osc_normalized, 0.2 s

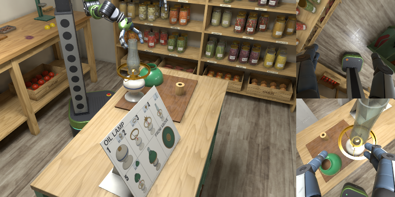R 279 -665 315, 26 -60 -76, -93 -38 -1, 91, tips 0 -55 145, 12 54 147, -12 53 147. L 718 221 256, 4 0 -100, 0 -100 0, 126, tips 0 75 145, 12 -74 147, -12 -74 147. Base. Camera 43 -2011 886, 19 80 -57, 97 -23 0

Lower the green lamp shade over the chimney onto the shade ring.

[0.175, 0.167, -0.233, 0.072, 0.042, 0.136, -0.46, 0.000, 0.000, 0.000, 0.000, 0.000, 0.000, 0.000, 0.000, 0.000, 0.000, 0.000, 0.000, 0.000, 0.000, 0.000, -1.00, 0.000, 0.000, 0.000, 0.000, 0.000, 0.000, 0.000, 0.000, 0.000, 0.000, 0.000, 0.000]
